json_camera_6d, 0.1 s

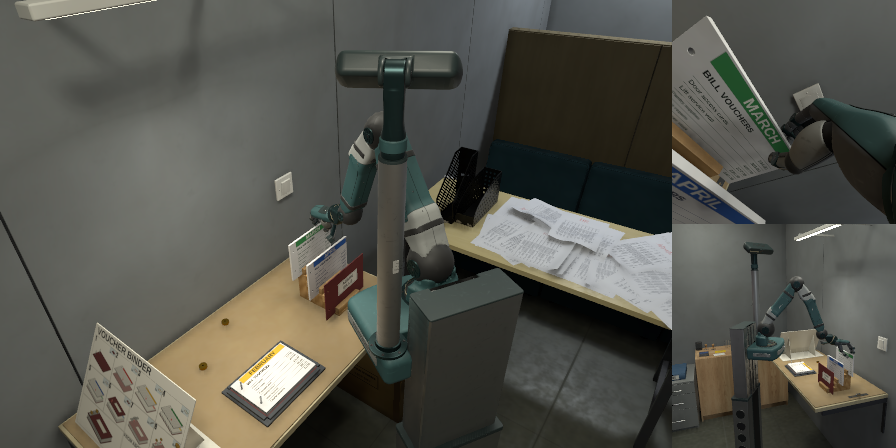R -50 8 1708, 1 47 88, -76 -57 32, 18, tips 15 30 124, 21 63 125, 4 64 125. Base. Camera 1188, -4 -84 -54
{"arm": {"position": [-0.050, 0.008, 1.708], "rotation": [-0.655, 0.672, -0.347, -0.756, -0.574, 0.315], "gripper": 0.018, "thumb": [0.015, 0.030, 0.124], "index": [0.021, 0.063, 0.125], "middle": [0.004, 0.064, 0.125]}, "base": [0.000, 0.000, 0.000]}

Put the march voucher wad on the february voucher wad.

{"arm": {"position": [-0.050, 0.008, 1.707], "rotation": [-0.654, 0.671, -0.349, -0.756, -0.573, 0.315], "gripper": 0.010, "thumb": [0.015, 0.034, 0.124], "index": [0.021, 0.059, 0.125], "middle": [0.004, 0.059, 0.125]}, "base": [0.000, 0.000, 0.000]}
